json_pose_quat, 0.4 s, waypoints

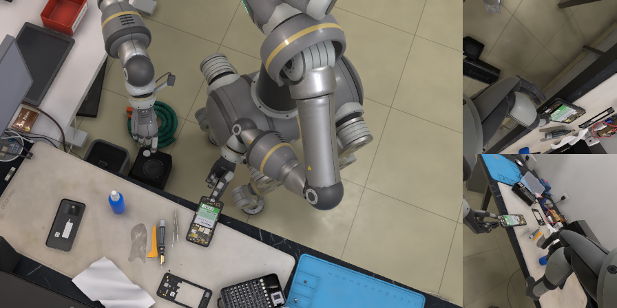R 517 137 172, 3 -1 -100, 24 97 0, 40, tips 12 3 97, 13 75 98, 5 36 62, -9 34 55, -18 33 50. L 401 300 5, 78 62 -2, -3 7 100, 25, tips 12 -20 104, 20 -58 106, 6 -57 105, -8 -34 55, -18 -34 49. Camera 702 839 1802, -20 -33 -92, -91 40 6
{"right": {"position": [0.517, 0.137, 0.172], "rotation": [0.017, 0.123, 0.992, -0.004], "gripper": 0.040, "thumb": [0.012, 0.003, 0.097], "index": [0.013, 0.075, 0.098], "middle": [0.005, 0.036, 0.062], "ring": [-0.009, 0.034, 0.055], "little": [-0.018, 0.033, 0.050]}, "left": {"position": [0.401, 0.300, 0.005], "rotation": [0.329, 0.287, 0.654, 0.618], "gripper": 0.025, "thumb": [0.012, -0.020, 0.104], "index": [0.020, -0.058, 0.106], "middle": [0.006, -0.057, 0.105], "ring": [-0.008, -0.034, 0.055], "little": [-0.018, -0.034, 0.049]}}

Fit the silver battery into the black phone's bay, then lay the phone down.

{"right": {"index": [0.012, 0.075, 0.098], "middle": [0.005, 0.037, 0.061], "little": [-0.018, 0.033, 0.049]}, "left": {"position": [0.395, 0.290, 0.026], "rotation": [0.278, 0.326, 0.700, 0.571], "thumb": [0.012, -0.021, 0.104], "index": [0.020, -0.058, 0.105], "ring": [-0.008, -0.034, 0.054], "little": [-0.017, -0.033, 0.050]}}
